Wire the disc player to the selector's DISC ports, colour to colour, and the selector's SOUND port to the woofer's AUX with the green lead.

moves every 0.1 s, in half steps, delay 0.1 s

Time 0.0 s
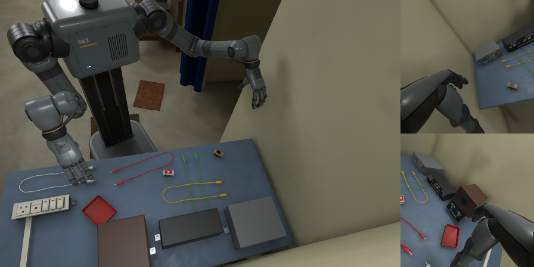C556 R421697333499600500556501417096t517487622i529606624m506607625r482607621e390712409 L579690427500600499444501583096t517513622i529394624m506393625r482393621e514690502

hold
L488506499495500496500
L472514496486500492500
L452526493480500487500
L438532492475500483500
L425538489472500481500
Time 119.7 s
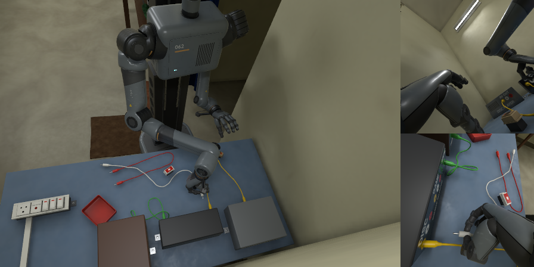C556 R535752333554582482420557518001t517532608i524553609m506545563r486543557e461705394 L565737406540534415485594531096t517513622i529394623m506393625r482393621e538693527

R502502461
R504500462498496499500
R505500471
R504500475
R504498482
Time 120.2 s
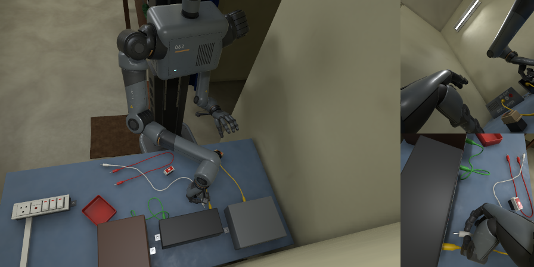C556 R536753324555582483420558515001t517532608i524553609m506545563r486543557e464702389 L565737406540534415485594531096t517513622i529394623m506393625r482393621e538693527

R501500488
R502500494
hold
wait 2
R500500497
R501500496
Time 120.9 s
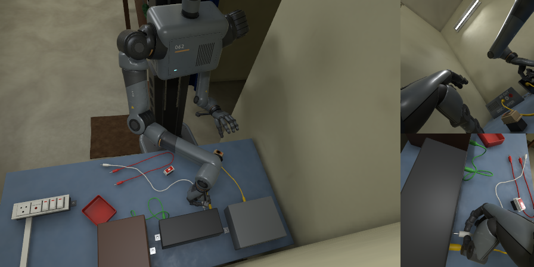C556 R536752321555581482420558515001t517532608i524553609m506545563r486543557e466701387 L565737406540534415485594531096t517513622i529394623m506393625r482393621e538693527

R501500496
R501500496
R501500493
hold
R501500496
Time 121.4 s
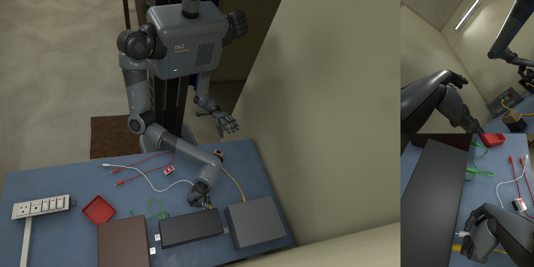C556 R537752320555582482420558514001t517532608i524553609m506545563r486543557e466700386 L565737406540534415485594531096t517513622i529394623m506393625r482393621e538693527

R501500496
Ri499492494
R502498497t502508497i499491494
Rt503510496i499489492
Rt503511495i499488491
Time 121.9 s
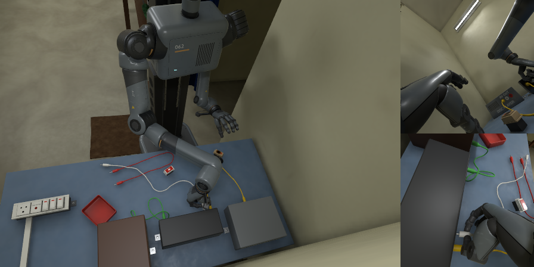C556 R537752320555582482420558514001t517532608i524553609m506545563r486543557e467700386 L565737407540534415485594531096t517513622i529394623m506393625r482393621e538693527

Rt503513494i499487490
Rt504514494i499486490
Rt504517492i499484487
R502498494502504501500t505519490i499482485
R503498490504508501500i499481485
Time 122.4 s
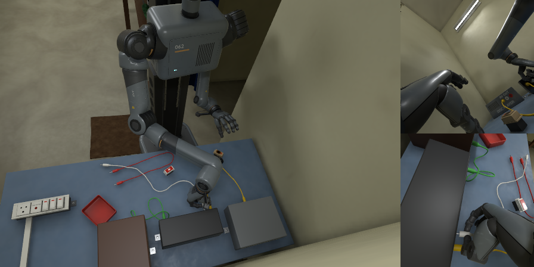C556 R537752320555582482420558515000t517532607i524553608m506545563r486543557e467700386 L565737406540534415485594531096t517513622i529394623m506393625r482393621e538693527

R506498487504510501500t505520490i498480484
R505498484504512501500
R504498485504510501500
R505496484504508501500
R507496485504506501500
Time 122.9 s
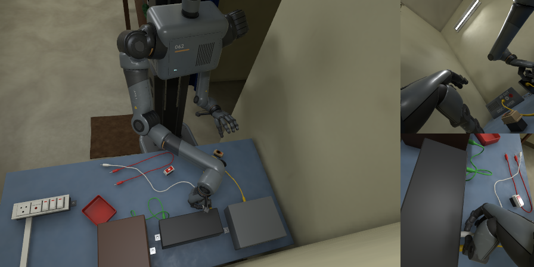C556 R538753318553583481420556524000t514534607i524553609m506545563r486543557e471698384 L565737407540534415485594531096t517513622i529394623m506393625r482393621e538693527

R508496483502506501500
R506496482500504500500
hold
hold
hold
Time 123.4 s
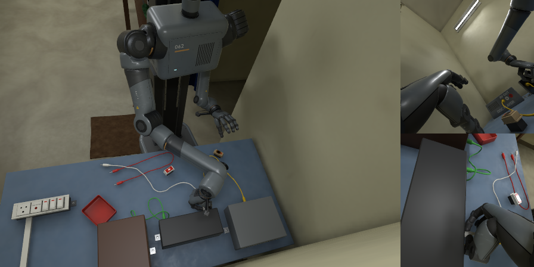C556 R538752316551584481421555528000t513535606i524553609m506545563r486543557e473696383 L565737407540534415485594531096t517513622i529394623m506393625r482393621e538693527

R503496490506496502500t510518491
R503494487512494501500
R506492487510502500500
R507494488504510501500
R508498486490514500500
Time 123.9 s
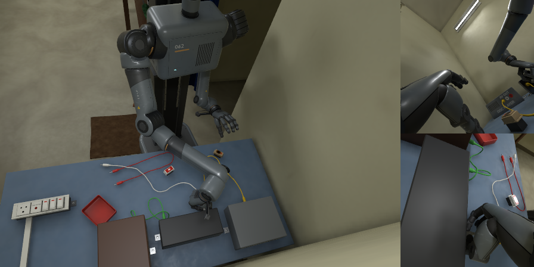C556 R538752316551585487420552531000t513536607i524553609m506545563r486543557e475694381 L565737407540534415485594531096t517513622i529394623m506393625r482393621e538693527

R508502486478514498500i498478482
R506502487477498497500t507518490i498480485
R502502484484482495500
R500498480501478498500
R499496482516484502500
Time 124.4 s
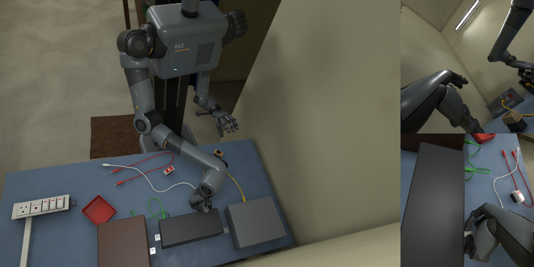C556 R538753316552582475422557525000t512536606i524553609m506545563r486543557e472698385 L565737407540534415485594531096t517513622i529394623m506393625r482393621e538693527

R502496484513498503500
R507496485502510501500
R506496487497510500500
hold
hold
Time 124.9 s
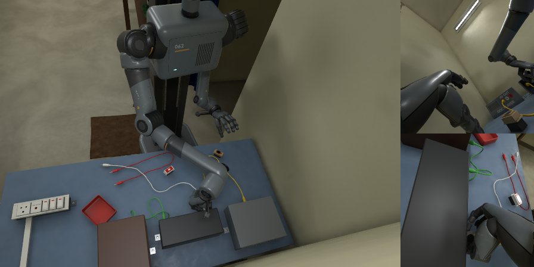C556 R538752315551584482421554528000t511537606i524553610m506545563r486543557e474695382 L565737407540534415485594531096t517513622i529394623m506393625r482393621e538693527

R505498491497498500500t509515491
R501498496496496499500t509514492i499482486
R500498500t509513493i499482487
R499498502498496499500i499483488
R499498502t508513493
